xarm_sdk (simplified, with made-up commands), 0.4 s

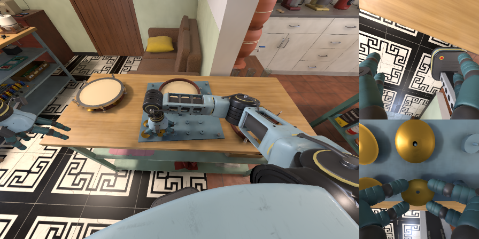R 428 -22 23, 0 0 -100, -25 -97 0, 23, tips 18 -21 109, 19 18 109, -19 18 110, -19 -22 109. L 461 387 153, 0 0 -100, 0 -100 0, 112, tips 19 66 131, 19 -66 131, -19 -66 131, -19 66 131. Base. Head -18 54. Camera 123 -20 548, 55 -18 -82, -30 -95 0
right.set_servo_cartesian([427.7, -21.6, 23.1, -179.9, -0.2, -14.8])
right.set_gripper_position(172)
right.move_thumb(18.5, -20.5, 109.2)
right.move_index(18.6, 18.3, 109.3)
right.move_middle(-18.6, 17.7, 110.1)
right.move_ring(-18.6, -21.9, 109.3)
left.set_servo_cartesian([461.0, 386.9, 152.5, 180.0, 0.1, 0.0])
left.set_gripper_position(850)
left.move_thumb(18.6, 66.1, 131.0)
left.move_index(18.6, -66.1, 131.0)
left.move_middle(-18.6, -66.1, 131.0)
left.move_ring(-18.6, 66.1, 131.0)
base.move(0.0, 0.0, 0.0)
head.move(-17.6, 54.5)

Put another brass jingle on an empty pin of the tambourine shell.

right.set_servo_cartesian([433.5, -98.8, 76.8, -179.9, -0.3, -26.5])
right.set_gripper_position(61)
right.move_thumb(18.5, -16.1, 106.8)
right.move_index(18.6, 11.2, 106.0)
right.move_middle(-18.6, 11.3, 106.3)
right.move_ring(-18.6, -15.4, 105.8)
left.set_servo_cartesian([460.8, 387.0, 152.6, 180.1, 0.1, 0.0])
base.move(-0.3, -0.1, 0.0)
